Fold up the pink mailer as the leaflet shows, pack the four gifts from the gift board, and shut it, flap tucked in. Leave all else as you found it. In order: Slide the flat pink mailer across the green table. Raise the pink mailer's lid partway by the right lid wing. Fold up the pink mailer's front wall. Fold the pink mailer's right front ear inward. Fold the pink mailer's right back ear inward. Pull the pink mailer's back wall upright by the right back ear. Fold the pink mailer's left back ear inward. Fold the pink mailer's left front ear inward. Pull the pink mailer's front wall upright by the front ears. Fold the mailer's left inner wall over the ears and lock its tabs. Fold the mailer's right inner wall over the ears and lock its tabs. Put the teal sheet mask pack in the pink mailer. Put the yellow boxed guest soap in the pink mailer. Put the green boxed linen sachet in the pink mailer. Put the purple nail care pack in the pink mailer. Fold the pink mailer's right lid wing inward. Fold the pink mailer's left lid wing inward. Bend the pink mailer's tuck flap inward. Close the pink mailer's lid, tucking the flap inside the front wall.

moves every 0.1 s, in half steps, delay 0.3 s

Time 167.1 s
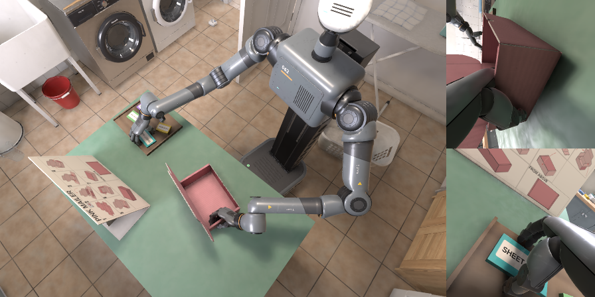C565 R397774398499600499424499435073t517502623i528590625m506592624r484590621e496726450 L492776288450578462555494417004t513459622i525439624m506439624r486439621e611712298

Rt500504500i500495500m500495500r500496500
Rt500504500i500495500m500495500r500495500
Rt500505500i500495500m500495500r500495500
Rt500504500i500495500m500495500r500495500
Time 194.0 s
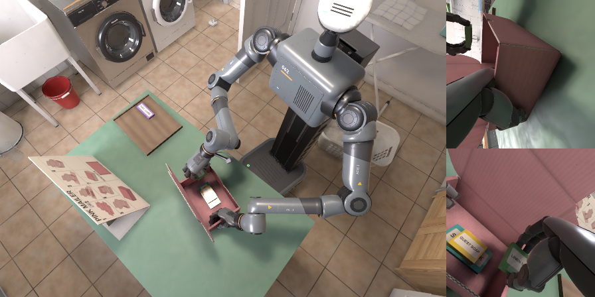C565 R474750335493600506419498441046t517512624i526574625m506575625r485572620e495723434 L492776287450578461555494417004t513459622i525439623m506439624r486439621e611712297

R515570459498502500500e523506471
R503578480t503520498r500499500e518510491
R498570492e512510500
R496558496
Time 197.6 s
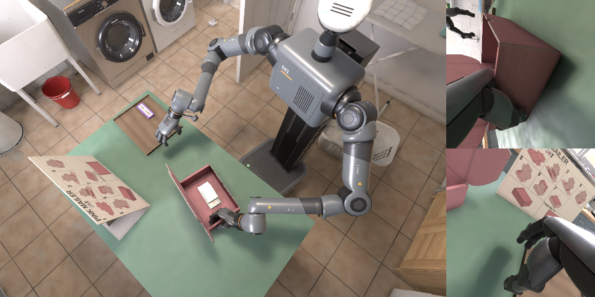C565 R434752389498600501426499433065t517506624i527587625m506588625r484587621e495710485 L492776287450578461555494417004t513459622i525439623m506439624r486440621e611712297

R431508580500496500500
R431508578500496500500
R431506580500498498500
R433506578500498498500
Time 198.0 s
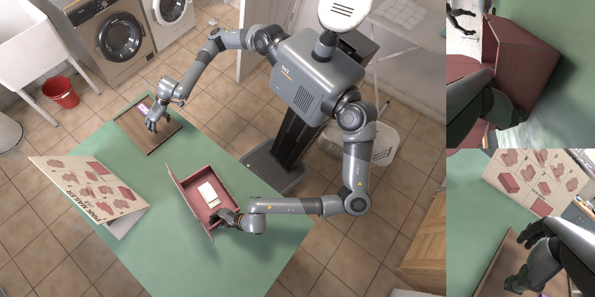C565 R420753407499600501427500432065t517506624i527587625m506588625r484587621e495703492 L492776287450578461555494417004t513459622i525439623m506439624r486440621e611712297

R434506574500496500500
R438508572500496500500
R442506566
R450506556500498498500
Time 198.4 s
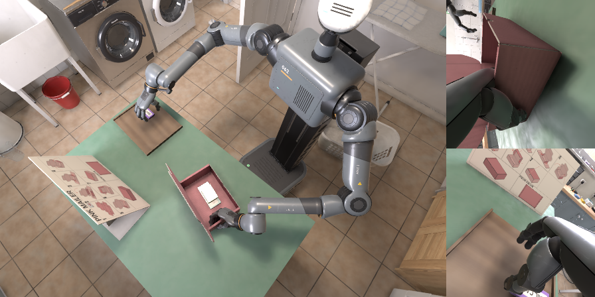C565 R405755424500600500429500430065t517506624i527587625m506588625r484587621e494699493 L492776287450578461555494417004t513459622i525439623m506439624r486440621e611712297

R469504533
hold
hold
hold
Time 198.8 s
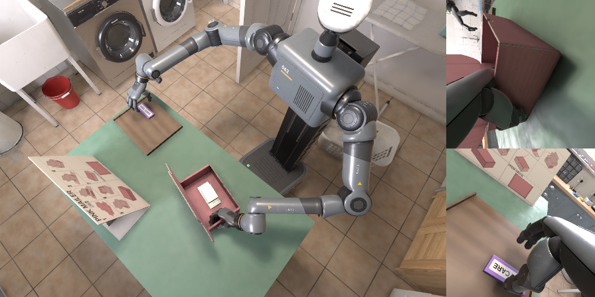C565 R393755438500600500430500428065t517506624i527587625m506588625r484587621e490698489 L492776287450578461555494417004t513459622i525439623m506439624r486440621e611712297

R500528496t500502500i500498500m500497500r500497500
R500554496i500499500m500499500
R500564494t501508500i500496500m500497499r500498500
R500562494t500501500i500501500m500499500
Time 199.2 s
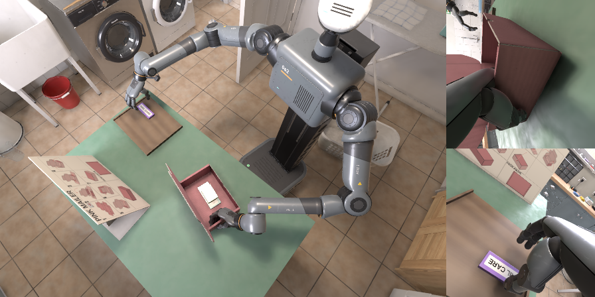C565 R393757439500600500430500428064t517506624i527587625m506587625r484587621e490699489 L492776287450578461555494417004t513459622i525439623m506439624r486440621e611712298

R500560494t500507500i500496500m500497500
R500552496t500498500i500500499m500499500
R500530496i500499500m500500499
Ri500501500m500501500
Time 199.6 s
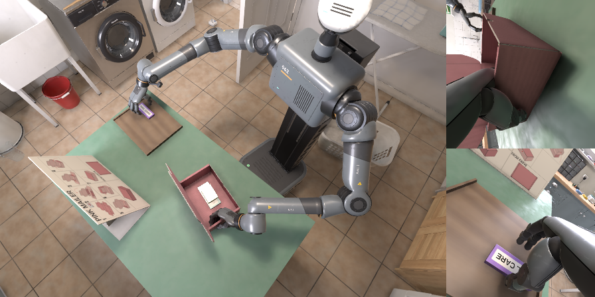C565 R393769438501600500430500428058t517511624i527585625m506585625r484585621e490704484 L492776287450578461555494417004t513459622i525439623m506439624r486440621e611712297

hold
hold
Rt500502500i500497500m500497500r500497500
Rt500505500i500495500m500495500r500495500
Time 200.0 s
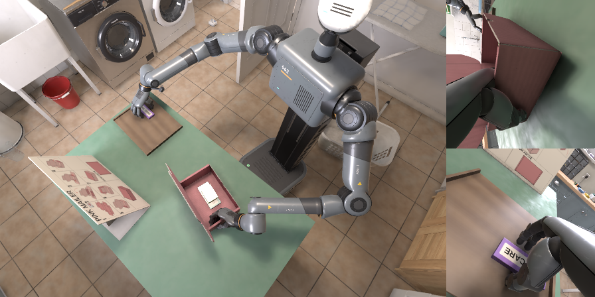C565 R393774438500600500430500429059t517509624i527584625m506584625r484585621e491706483 L492776287450578461555494417004t513459622i525439623m506439624r486440621e611712298

hold
Rt500504500i500495500m500495500r500495500
Rt500504500i500495500m500495500r500495500
Ri500495500m500495500r500495500
Rt500504500i500495500m500495500r500495500
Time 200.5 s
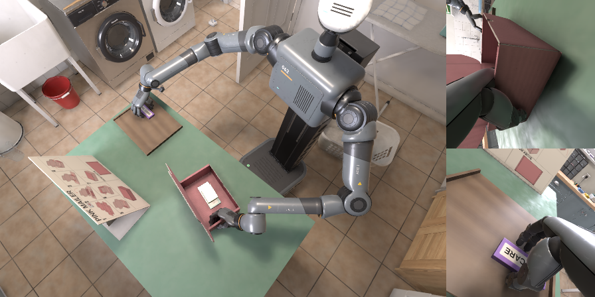C565 R393774438500600500430500429050t517513624i527580625m506580625r484581621e491706483 L492776287450578461555494417004t513459622i525439623m506439624r486440621e611712297

Rt500504500i499495500m500495500r500495500
Rt500504500i499495500m500495500r500495500
Rt500505500i500497500m500495500r500495500
Rt500500499i500500499m500495500r500495500
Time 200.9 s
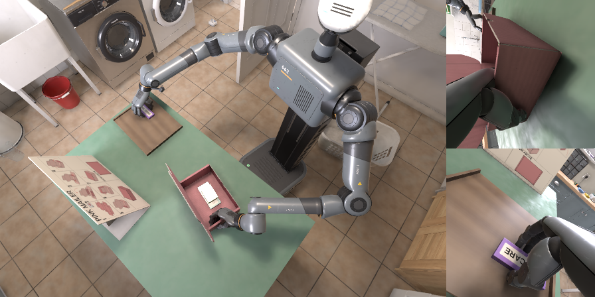C565 R393774438500600500430500429041t517517624i526574625m506575625r485575621e491706483 L492776287450578461555494417004t513459622i525439623m506439624r486440621e611712297

Rt500505499i500497499m500499499r500499500
Rt500513498i499493499m500498499r500498499
Rt501520496i499490498m500497498r500498499
R498498498t501521496i499489498m500495499
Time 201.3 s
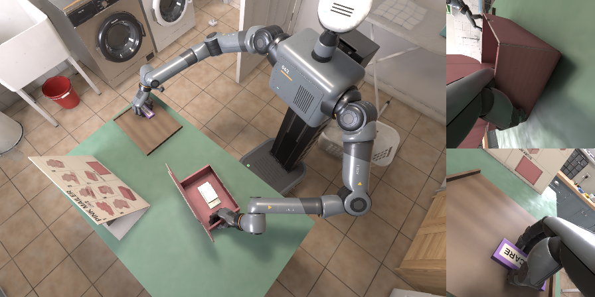C565 R393774438500600500430500429038t517517624i526572625m506571625r485570621e491706483 L492776287450578461555494417004t513459622i525439623m506439624r486440621e611712297

R498474498
R500446494
R509430482
R525434463500502500500e509470534
